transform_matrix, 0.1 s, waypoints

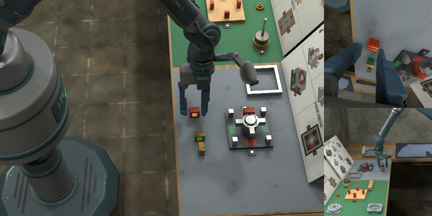R 592 -77 43, 1 -34 -94, 100 3 0, 41. Base. Camera 520 -824 1184, -3 55 -83, 100 0 -4
matrix: -0.032 0.999 0.009 0.592 0.939 0.033 -0.342 -0.077 -0.343 -0.003 -0.939 0.043; gripper: 0.041
base: 0.000 0.000 0.000

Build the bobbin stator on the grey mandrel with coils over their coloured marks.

matrix: -0.032 0.999 0.009 0.589 0.939 0.033 -0.343 -0.077 -0.343 -0.002 -0.939 0.024
